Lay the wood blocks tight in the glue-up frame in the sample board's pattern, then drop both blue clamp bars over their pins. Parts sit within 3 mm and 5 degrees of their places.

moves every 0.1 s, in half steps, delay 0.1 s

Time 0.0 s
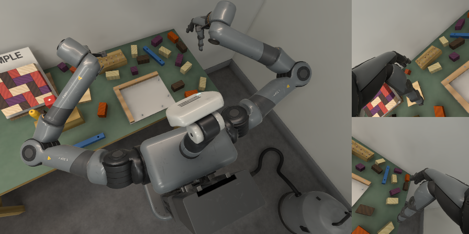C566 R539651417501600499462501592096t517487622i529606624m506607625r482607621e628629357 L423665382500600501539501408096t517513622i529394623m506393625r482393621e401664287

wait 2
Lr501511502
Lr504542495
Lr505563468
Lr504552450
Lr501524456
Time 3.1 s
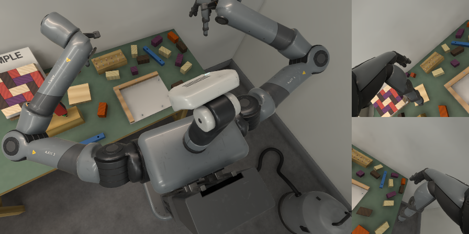C566 R540629417501600499462501592096t517487622i529606624m506607625r487540567e627609357 L423643382500600501539501408096t517513622i529394623m506393625r487459567e401643288

hold
R500500500
hold
hold
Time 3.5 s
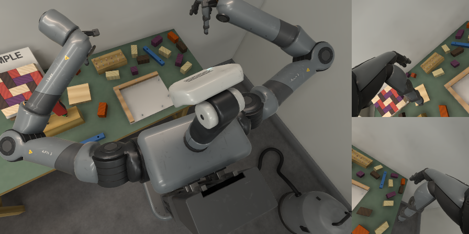C566 R539628417501600499462501592096t517487622i529606623m506607625r487540567e628606357 L423642382500600501539501408096t517513622i529394623m506393625r487459567e401641287

B501500501
B504500511
B510500527
R495500503 L496502502 B516501540
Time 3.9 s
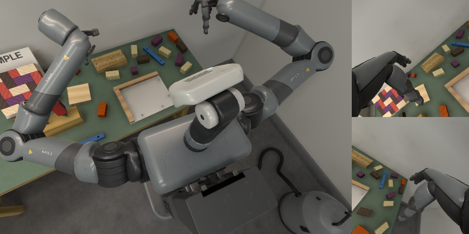C566 R538628418500600500461501592096t517487622i529606623m506607625r487540567e627606358 L423641381500600501540501408096t517513622i529394623m506393625r487459567e401641287

B516501540
B510500526
R503498497
hold
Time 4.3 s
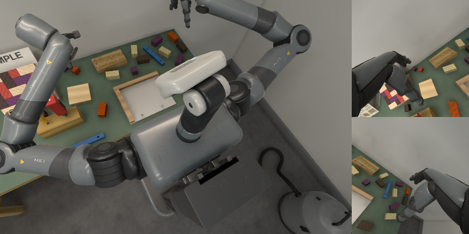C566 R518628424501600499451501587096t517487622i529606623m506607625r487540567e614606374 L407643375500600500550500413096t517513622i529394623m506393625r487459567e397641278

hold
L504498501
hold
hold
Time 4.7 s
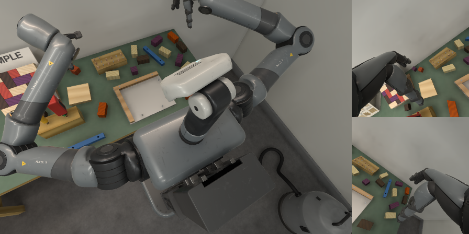C566 R521628423500600500452500588096t517487622i529606623m506607625r487540567e615606373 L410641375500600501549501413096t517513622i529394623m506393625r487459567e397641278

hold
R505498497
hold
hold
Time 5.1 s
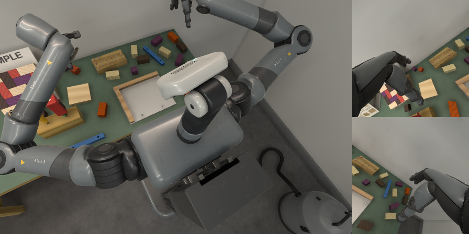C566 R520628423501600500452501588096t517487622i529606623m506607625r487540567e615606373 L409642375500600501549501413096t517513622i529394623m506393625r487459567e397641278

R496502502
R492504506500496500500
R485510514501490499500
R476520524504484498500e482534529
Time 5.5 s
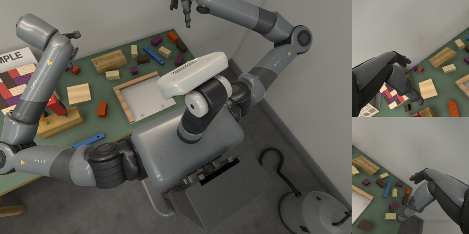C566 R519628424501600500451501587096t517487622i529606623m506607625r487540567e614607374 L409642375500600501549501413096t517513622i529394623m506393625r487459567e397641278

R468532533504480498500e474552538
R461546543503476500500e468570542
R459560549504474501500e465586539
R465574552504476504500e462598531 Le500500500
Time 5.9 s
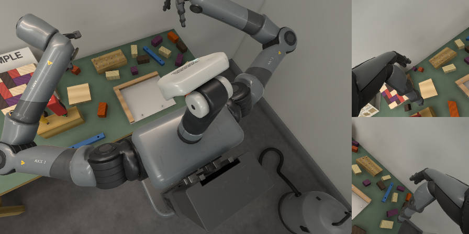C566 R513635431501600502438499578096t517487622i529606623m506607625r487540567e608617382 L409642375500600501549501413096t517513622i529394623m506393625r487459567e397641278

R473586554504480504500e464604519
R486598552502484504500e465610506
R496608547500488503500e468612493
R504610541499492501500e472602483
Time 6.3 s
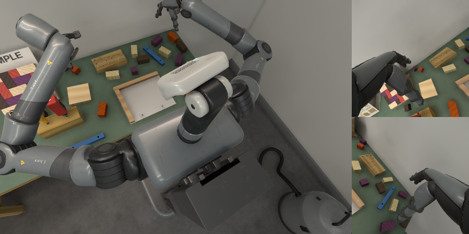C566 R507654443498600504426496567096t517487622i529606623m506607625r487540567e600640387 L409642375500600501549501413096t517513622i529394623m506393625r487459567e397641278

R510604531e476590476
R514588520500498500500e481574473
R513568512499498499500e487552478
R509540505e494530486
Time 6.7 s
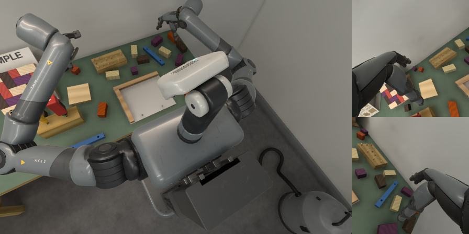C566 R509676450497600502423497564096t517487622i529606623m506607625r487540567e595660382 L409642375500600501549501413096t517513622i529394623m506393625r487459567e397641278

R504514501
hold
hold
hold
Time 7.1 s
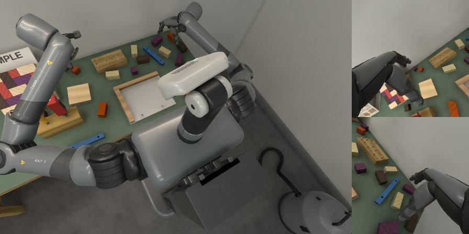C566 R510682450498600502423497564096t517487622i529606623m506607625r487540567e594664380 L409642375500600501549501413096t517513622i529394623m506393625r487459567e397641278

R500500500
R499508501t500505501i500496501m500495500
R498522506500498500500t500510502i499490501m500489500
R497542513500494500500t500505501i500497501m500497500
R491564522500490500500t500508502i500497501m500497500r500500498
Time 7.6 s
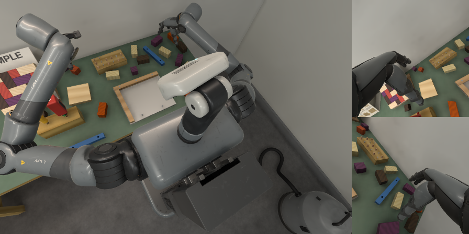C566 R510684451498600502423497563094t517491623i529601625m506602625r487540567e594665380 L409642375500600501549501413096t517513622i529394623m506393625r487459567e397641278

R490580526500490500500t500501500i500497500m500497500r500500501
R490584526500490500500t500501500i500496500m500495500r500500501
R490574523501490501500i500498499r500500501
R493554517501492501500
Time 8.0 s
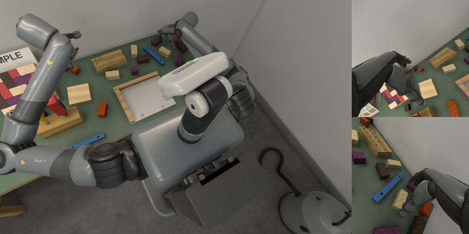C566 R508701456498600501418498557085t517495624i528596625m506597625r487540567e589668380 L409642375500600501549501413096t517513622i529394623m506393625r487459567e397641278

R496532510i500499500
R499512504t500500499
R500502500t500504501i500497501m500497500r500500499
Rt500501500i500500499m500499500r500501500
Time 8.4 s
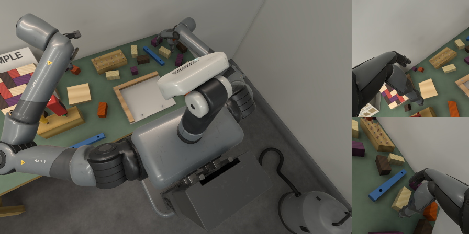C566 R507709459497600501416497554083t517496624i528595625m506596625r487540567e587669380 L409642375500600501549501413096t517513622i529394623m506393625r487459567e397641278

Rt500503500i500499500m500499500r500500499
Rt500507500i500498500m500498500r500500498
R500502500t500500499i500501500m500501500r500499500
R500518500t500498500r500500501
